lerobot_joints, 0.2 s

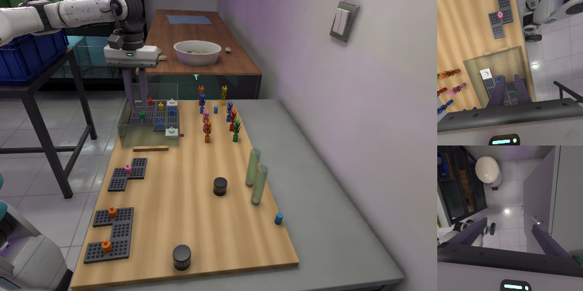R joints -32 126 30 88 121 -85 16, 460 -420 233, 0 0 -100, 0 -100 0, 128. L joints 115 107 -105 125 -88 100 116, 273 454 122, 1 -4 -100, -99 -12 0, 25. Torso joints 352. Base. Camera 542 -206 486, -3 81 -59, 100 8 6
{"right_j1.pos": -32.1, "right_j2.pos": 126.4, "right_j3.pos": 30.4, "right_j4.pos": 87.8, "right_j5.pos": 120.6, "right_j6.pos": -84.5, "right_j7.pos": 15.7, "right_grip.pos": 100, "left_j1.pos": 114.8, "left_j2.pos": 106.8, "left_j3.pos": -104.8, "left_j4.pos": 125.3, "left_j5.pos": -88.4, "left_j6.pos": 100.3, "left_j7.pos": 116.5, "left_grip.pos": 20, "t1.pos": 351.6, "forward.pos": 0.0, "left.pos": 0.0, "turn_left.pos": 0.0}

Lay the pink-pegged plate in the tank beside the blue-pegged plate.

{"right_j1.pos": -32.2, "right_j2.pos": 126.4, "right_j3.pos": 30.3, "right_j4.pos": 87.9, "right_j5.pos": 120.6, "right_j6.pos": -84.4, "right_j7.pos": 15.8, "right_grip.pos": 100, "left_j1.pos": 116.9, "left_j2.pos": 103.9, "left_j3.pos": -107.0, "left_j4.pos": 128.0, "left_j5.pos": -81.0, "left_j6.pos": 96.4, "left_j7.pos": 121.1, "left_grip.pos": 27, "t1.pos": 352.6, "forward.pos": -0.2, "left.pos": 0.0, "turn_left.pos": 0.0}
